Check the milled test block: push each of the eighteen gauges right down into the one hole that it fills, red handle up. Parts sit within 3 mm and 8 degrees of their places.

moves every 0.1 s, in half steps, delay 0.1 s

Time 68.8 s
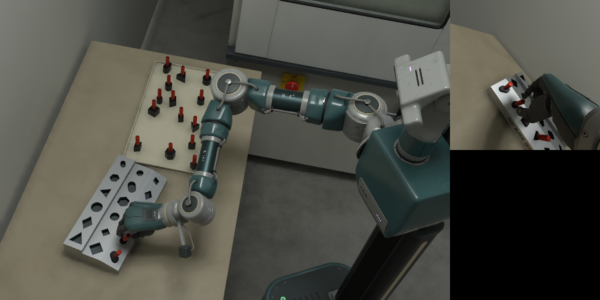C552 R469832436463592513407464491011t516529625i515565626m507543570r491540562l478540556e530771510

R514464527499500498500t499500500m500500502r500500502l500500502e508474532
R509472552499496496500
R504480574498494494500m499501502
R501486592497488490500
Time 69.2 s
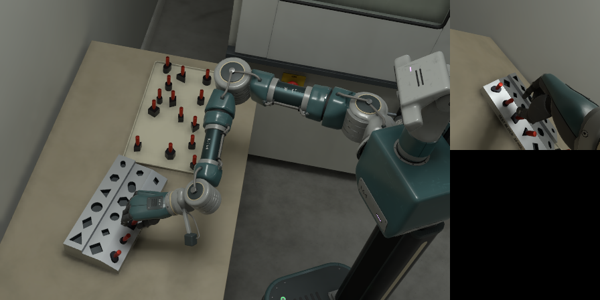C552 R472824442464593513407465490011t515528625i515565626m507542573r491540565l479539559e532767517

R497490603496484485500
R494494609496482483500e567476600
R492498610495480481500
R492500610495480481500
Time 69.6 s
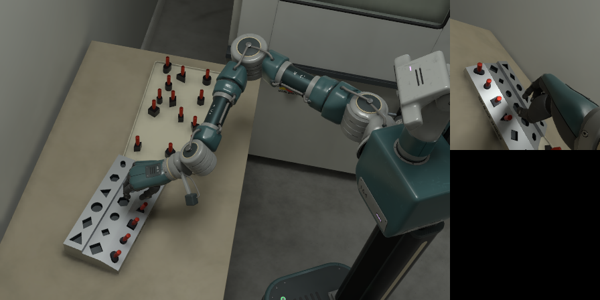C552 R472823462472596507405474481011t515528625i515565626m506543574r491540566l478539559e544763537

R492502610496480480500
R492504610498480481500
R491504609498480481500
R491504609499480483500
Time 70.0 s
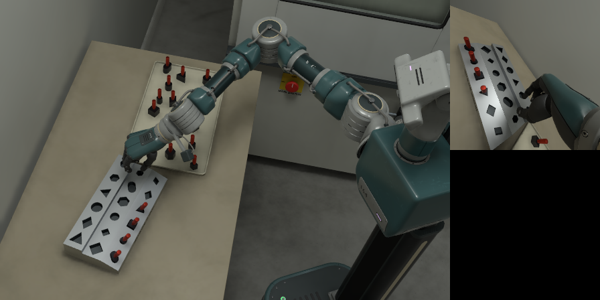C552 R470823485485599501406486468011t515528625i515565626m506543574r491540566l478539559e557761551

R491504606500482484500
R493506596501486486500
R496508583501490489500
R498508567501492494500
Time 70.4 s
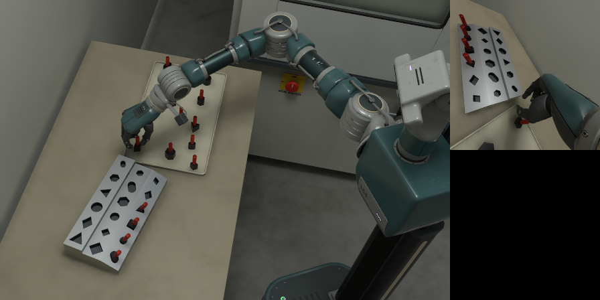C552 R468825507496600500410497457011t515528625i515565626m506543574r491540566l478539559e563761555

R499506550
R501508530
R502510512
R501510502
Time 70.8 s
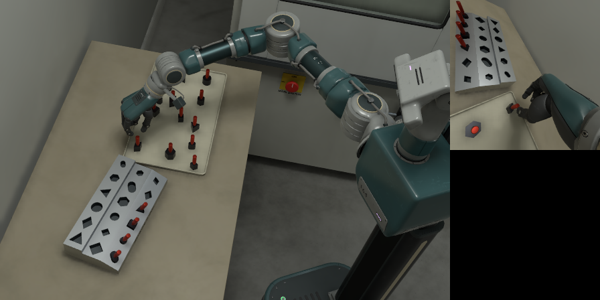C552 R467827518499600500411499454011t515528625i515565626m506543574r491540566l478539559e565761556

R503508497
hold
hold
hold
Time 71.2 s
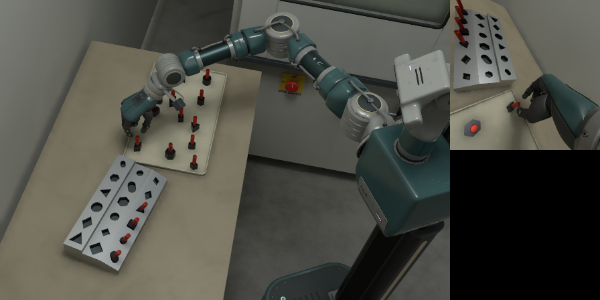C552 R467829519499600500411499454011t515528625i515565626m506543574r491540566l478539559e565762556

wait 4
Re496494498
R502496496
R502496496
hold
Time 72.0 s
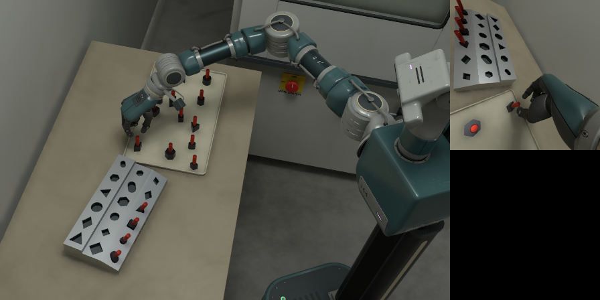C552 R467828519499600500411499454011t515528625i515565626m506543574r491540566l478539559e564761556

hold
R504510499
R503522497
R503534497
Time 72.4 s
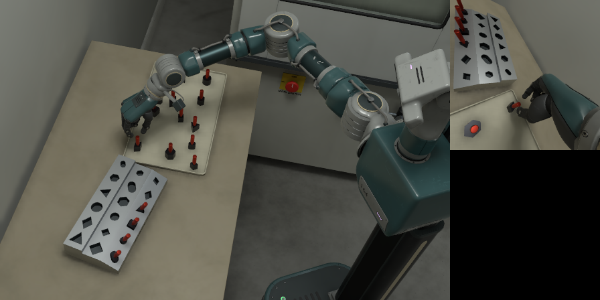C552 R467830519499600500411499454011t515528625i515565626m506543574r491540566l478539559e564761556

R502536499500500500500
R503530497
R503518497
R503508497
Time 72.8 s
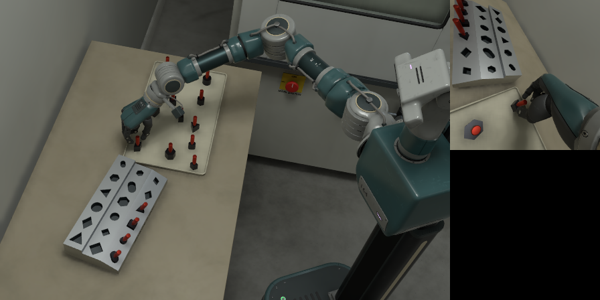C552 R467837518499600500411499454011t515528625i515565626m506543574r491540566l478539559e563762555

hold
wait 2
Rt500507500i501494500
hold
Rt500507500
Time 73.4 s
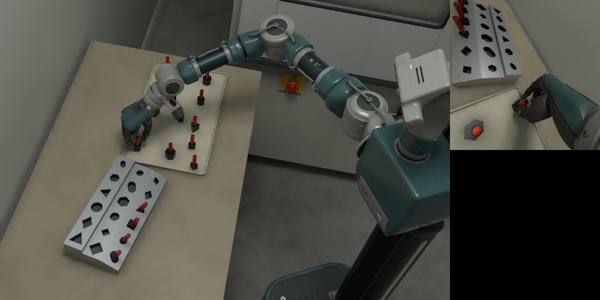C552 R467838518499600500411499454010t515529625i515565626m506543574r491540566l478539559e562763555

Rt500507499i500494500
Rt500506499i500495500
Rt500503499i500497499
Rt501507497i501494497m500500498r499500498l501501498
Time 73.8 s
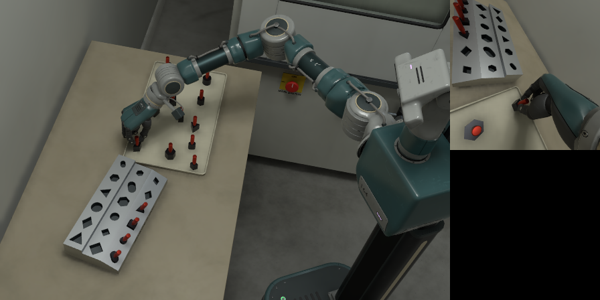C552 R467838518499600500411499454001t515536625i515559626m506543574r491540566l478539559e562763555

Rm500500497r499500497
R504494499t501509498i501493498l501500497
R503488497m500500497r500500497l500500498
R503480497
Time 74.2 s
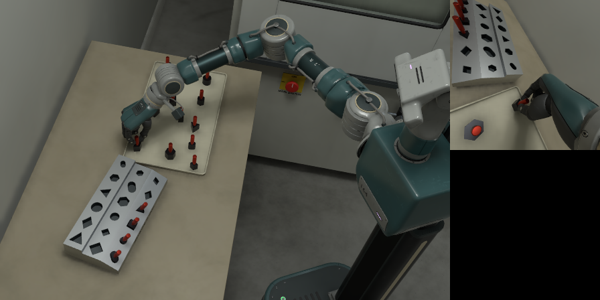C552 R467838518499600500411499454000t515536624i516559625m506544572r490540563l479540557e563763555

R503474497t501507498m500500497r500501497l500501498
R505464493500498500500
R510452484501498502500i501492498m500500497l500501498
R516446466504494505500
